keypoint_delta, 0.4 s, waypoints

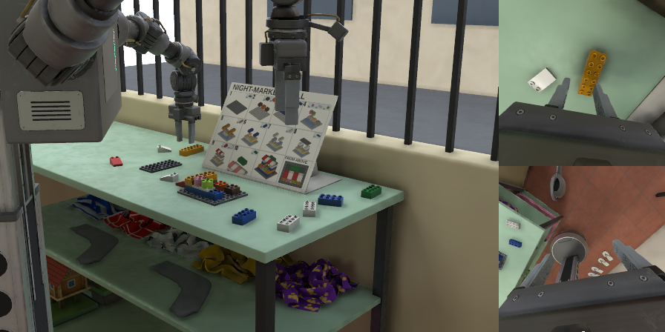R 62 197 1031, 0 100 0, 9 0 -100, 110. L -226 508 2123, 0 100 0, 83 0 -56, 44. Base. Camera 560, 0 27 96, 100 0 0

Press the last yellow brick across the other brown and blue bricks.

R500500500 L504502500 B500500500
